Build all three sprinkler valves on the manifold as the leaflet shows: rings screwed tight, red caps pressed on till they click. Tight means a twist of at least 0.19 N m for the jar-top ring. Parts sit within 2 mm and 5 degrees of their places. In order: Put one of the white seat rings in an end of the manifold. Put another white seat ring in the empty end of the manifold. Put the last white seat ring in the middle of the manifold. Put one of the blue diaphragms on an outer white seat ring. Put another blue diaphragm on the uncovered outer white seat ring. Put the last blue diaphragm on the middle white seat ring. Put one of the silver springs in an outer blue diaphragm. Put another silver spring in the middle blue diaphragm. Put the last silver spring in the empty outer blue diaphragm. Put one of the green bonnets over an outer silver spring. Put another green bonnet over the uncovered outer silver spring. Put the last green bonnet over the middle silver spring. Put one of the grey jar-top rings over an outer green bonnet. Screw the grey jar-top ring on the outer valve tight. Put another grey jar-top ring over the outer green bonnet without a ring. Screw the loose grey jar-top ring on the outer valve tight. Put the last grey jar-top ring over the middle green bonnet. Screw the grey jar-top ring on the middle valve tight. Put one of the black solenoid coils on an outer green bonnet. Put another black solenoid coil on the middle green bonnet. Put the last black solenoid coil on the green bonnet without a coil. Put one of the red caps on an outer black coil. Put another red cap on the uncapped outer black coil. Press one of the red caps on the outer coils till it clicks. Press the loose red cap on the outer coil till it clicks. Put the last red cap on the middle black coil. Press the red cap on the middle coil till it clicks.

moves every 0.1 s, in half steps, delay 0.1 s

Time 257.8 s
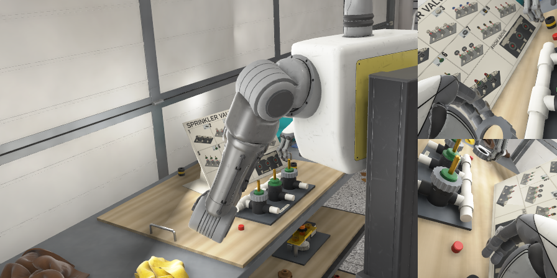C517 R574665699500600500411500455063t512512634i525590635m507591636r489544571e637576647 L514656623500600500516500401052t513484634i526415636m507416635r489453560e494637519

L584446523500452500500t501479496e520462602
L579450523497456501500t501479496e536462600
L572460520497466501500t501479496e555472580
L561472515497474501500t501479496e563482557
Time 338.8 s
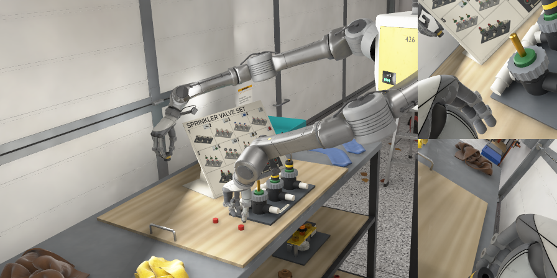C517 R447648686500600500428500431020t515530634i526566635m507566635r489547560e548574709 L513668583500600500544500410033t515474634i525425635m507424636r489457571e594580524

R504450444500492500500t501516496
R506450441500492500500t501516495i498492497
R510456441500492500500t501516496e491478486
R513458438500492500500t501516495e491478488
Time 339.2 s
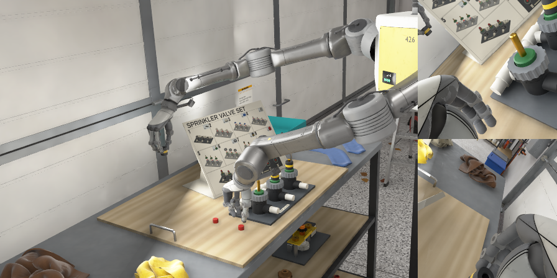C517 R446639675500600500432500427019t515530634i526566636m506565636r489547560e547569709 L513668582500600500544500410033t515474634i525425635m507424636r489457571e594580524

R518460439500494500500t501516496e494482491
R522462440500494500500t501516496
R526466441498492500500t500514496m500493497
R530470440498492500500t501516496m500492497
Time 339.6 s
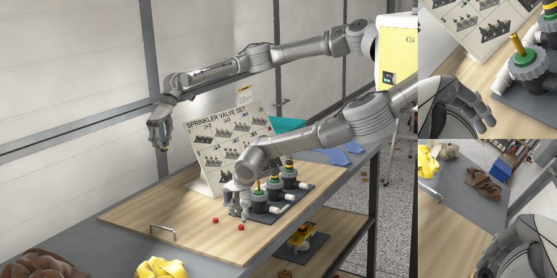C517 R449631662500600500436500424020t515530634i525566635m506565636r489547560e546565709 L513668582500600500544500410033t515474634i525425635m507424636r489457571e594579524

R534472440500492500500t501516496
R536476439500492500500t500516496
R541478440500492500500t500516496
R545482441500492500500t500516496e497492497
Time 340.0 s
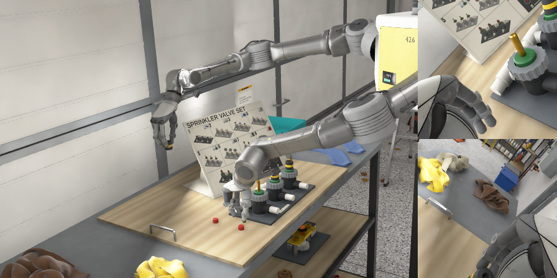C517 R455626650500600500440500420020t515530634i525566635m507565636r489547560e547563711 L513668582500600500544500410033t515474634i525425635m507424636r489457571e594580524

R549484441500492500500t500516496e500492498
R555486439498492500500t500516496i499492498e495496495
R561488438498492498500t500516496
R565492439500492498500t500516495
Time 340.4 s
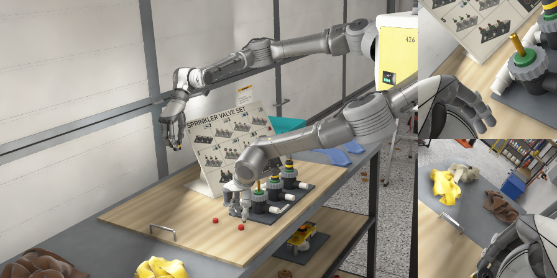C517 R463623639500600500444500417020t515530634i525566635m507565636r489547560e547561713 L513668582500600500544500410033t515474634i525425635m507424636r489457571e594580524

R567498441500490500500t500516495
R570500442500490500500t500516495
R572504446500490500500t500516495
R577506447500490498500t500516495
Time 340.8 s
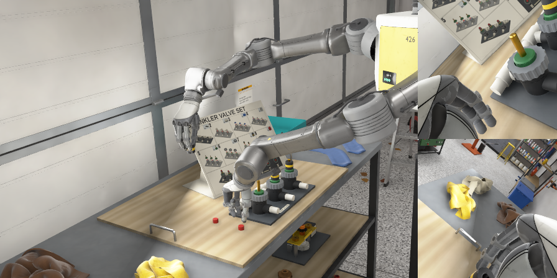C517 R477623626499600500450500413020t515530634i526566636m507565636r489547560e548561714 L513668582500600500544500410033t515474634i525425635m507424636r489457571e594580524

R581510448500488498500t500516495
R585512449500488500500t500516495
R586516453500488500500t500516496e501516496
R584518460498488498500t500516496e501518496
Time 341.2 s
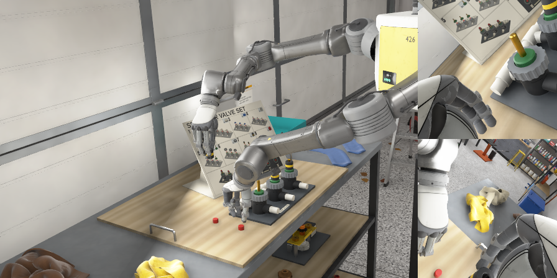C517 R494625615500600500457500410019t515530634i526566636m507565636r489547560e548564714 L513668582500600500544500410033t515474634i525425635m507424636r489457571e594580524

R581520467498488498500t500516496e501520494
R580522471500488500500t500516495
R581524477500486500500t500516495
R580528481500484498500t500516495
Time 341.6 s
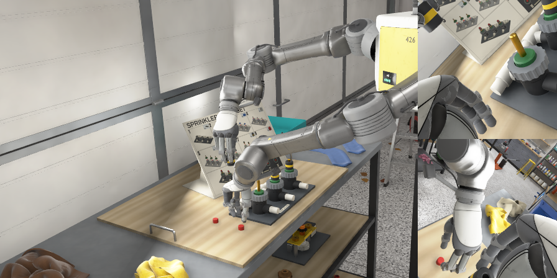C517 R510630608499600500465500406020t515530634i526566636m507565636r489547560e549568714 L513668582500600500544500410033t515474634i525425635m507424636r489457571e594580524

R575530488500484498500t499516496
R566528492500486500500t499516496
R547526500500490500500t499516496
R529522502500492500500t499516495
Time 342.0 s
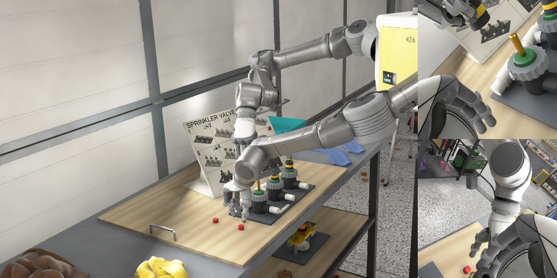C517 R525636605500600500475500403020t515530634i526566636m507565636r489547560e551574715 L513668582500600500544500410033t515474634i525425635m507424636r489457571e594580524

R515512503t499516495
Rt499516495
Rt499516496
Rt499516496
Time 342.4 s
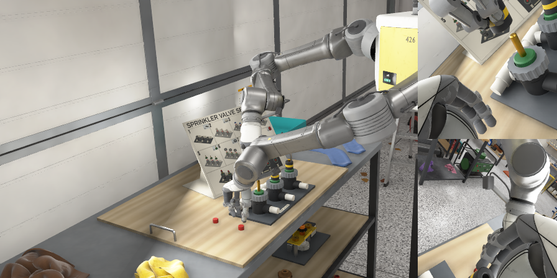C517 R529639606500600500479500402020t515530634i526566636m507565636r489547560e552576716 L513668582500600500544500410033t515474634i525425635m507424636r489457571e594580524

Rt499516496
Rt499516495
R502500500t499516495
R500500500t499516495
Rt499516496
